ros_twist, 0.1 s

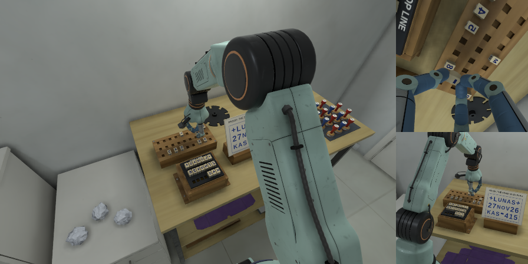R 559 -40 126, 10 0 -99, 99 1 10, 12, tips 0 -30 146, 5 2 147, -6 2 147. Base. Camera 46 177 705, 63 -28 -73, -41 -91 0

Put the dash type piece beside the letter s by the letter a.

twist: {linear: {x: -0.186, y: 0.047, z: 0.005}, angular: {x: 0.00, y: 0.00, z: 0.00}}
gripper: {position: 0.008}
thumb: {thumb_x: 0.000, thumb_y: 0.000, thumb_z: 0.000}
index: {index_x: 0.000, index_y: 0.000, index_z: 0.000}
middle: {middle_x: 0.000, middle_y: 0.000, middle_z: 0.000}
cmd_vel: {linear: {x: 0.000, y: 0.000}, angular: {z: 0.00}}
